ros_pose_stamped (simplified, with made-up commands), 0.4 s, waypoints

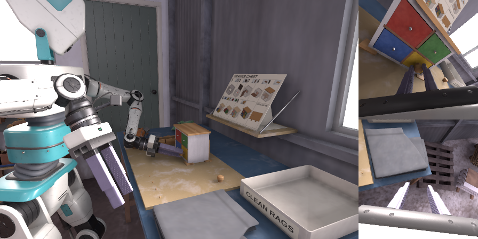R 451 -363 183, 45 -14 -88, 0 -99 15, 55. L 554 205 53, 96 5 -26, 24 -57 79, 25. Base. Camera 601 -770 448, -5 97 -22, 100 5 0
right_pose: {position: {x: 0.4507, y: -0.3629, z: 0.1828}, orientation: {x: 0.970, y: 0.018, z: 0.231, w: 0.075}}
right_gripper: {position: 0.0545}
left_pose: {position: {x: 0.5543, y: 0.2053, z: 0.0528}, orientation: {x: 0.697, y: 0.380, z: 0.547, w: 0.266}}
left_gripper: {position: 0.0246}
base: {forward: 0.0000, left: 0.0000, turn_left: 0.000}

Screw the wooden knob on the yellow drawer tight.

right_pose: {position: {x: 0.4508, y: -0.3627, z: 0.1828}, orientation: {x: 0.970, y: 0.018, z: 0.231, w: 0.075}}
left_pose: {position: {x: 0.5553, y: 0.2048, z: 0.0521}, orientation: {x: 0.792, y: 0.258, z: 0.551, w: 0.046}}
left_gripper: {position: 0.0196}
